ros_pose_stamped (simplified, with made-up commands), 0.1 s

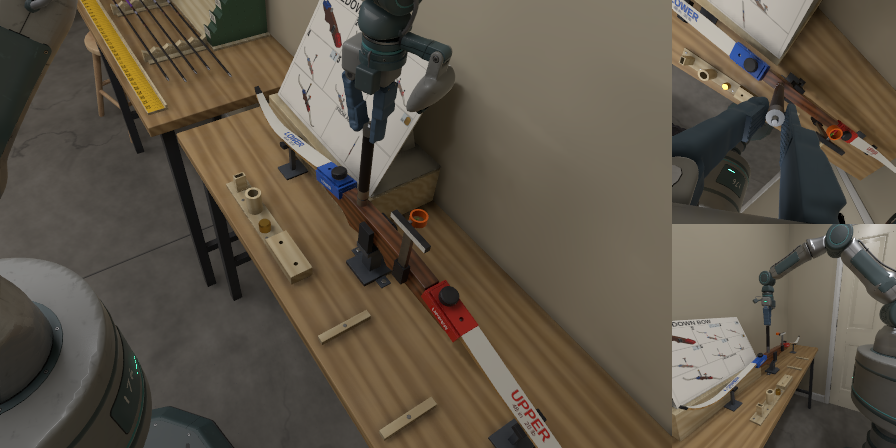R 613 233 330, 0 0 -100, 62 -78 0, 20. Base. Camera 389 -381 843, 17 63 -76, 97 -23 3
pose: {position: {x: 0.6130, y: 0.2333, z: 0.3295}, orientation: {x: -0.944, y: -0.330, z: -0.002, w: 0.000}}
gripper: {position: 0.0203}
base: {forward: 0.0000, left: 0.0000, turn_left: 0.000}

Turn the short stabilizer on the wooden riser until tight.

pose: {position: {x: 0.6129, y: 0.2330, z: 0.3301}, orientation: {x: -0.953, y: -0.302, z: 0.004, w: 0.002}}
gripper: {position: 0.0004}
base: {forward: 0.0003, left: -0.0002, turn_left: 0.000}
